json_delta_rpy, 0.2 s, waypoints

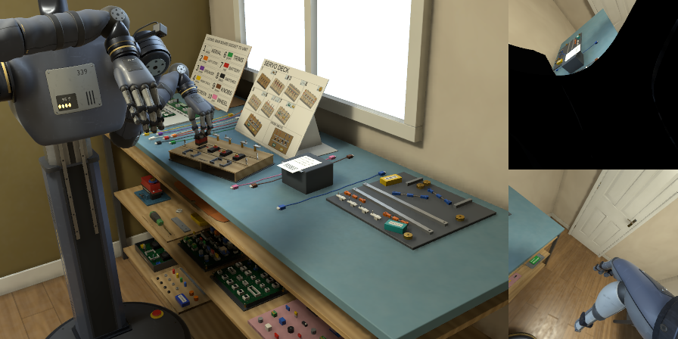R 435 73 1168, 0 0 -100, 100 0 0, 96, tips 15 -12 123, 21 106 124, 4 106 125, -13 107 122, -28 104 102. L -124 454 889, 0 0 -100, -96 -29 0, 16, tips 15 -29 124, 24 -60 126, 7 -61 125, -10 -43 56, -22 -42 51. Base. Camera 1570 -328 1544, -79 46 -40, 52 85 -5

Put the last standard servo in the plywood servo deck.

{"right": {"position": {"x": -0.2, "y": -0.4, "z": 0.3}}, "left": {"position": {"x": 0.0, "y": 0.3, "z": -3.2}, "rotation": {"roll": 0.0, "pitch": 0.1, "yaw": 0.0}, "grip": 0.01, "thumb": {"thumb_x": 1.0, "thumb_y": -12.0, "thumb_z": -3.0}, "index": {"index_x": -1.3, "index_y": 6.0, "index_z": -2.3}, "middle": {"middle_x": -1.0, "middle_y": 4.0, "middle_z": -1.0}, "ring": {"ring_x": -0.1, "ring_y": -0.2, "ring_z": -0.1}, "little": {"little_x": 0.7, "little_y": 0.8, "little_z": 0.7}}, "base": {"forward": -0.1, "left": 0.0, "turn_left": 0.0}}
